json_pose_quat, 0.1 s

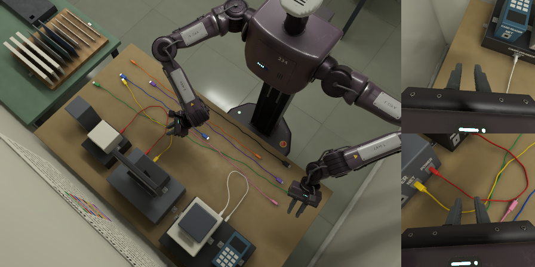R 492 -248 80, 43 -48 -76, -75 -66 -1, 23. L 471 392 223, 63 16 -76, 26 -97 1, 23. Base. Camera 807 233 1475, -27 -24 -93, -64 77 -1
{"right": {"position": [0.492, -0.248, 0.080], "rotation": [0.139, 0.855, -0.389, 0.314], "gripper": 0.023}, "left": {"position": [0.471, 0.392, 0.223], "rotation": [0.042, -0.930, -0.123, -0.344], "gripper": 0.023}, "base": [0.000, 0.000, 0.000]}

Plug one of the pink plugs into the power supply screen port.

{"right": {"position": [0.465, -0.257, 0.078], "rotation": [0.183, 0.796, -0.496, 0.295]}, "left": {"position": [0.471, 0.393, 0.222]}}
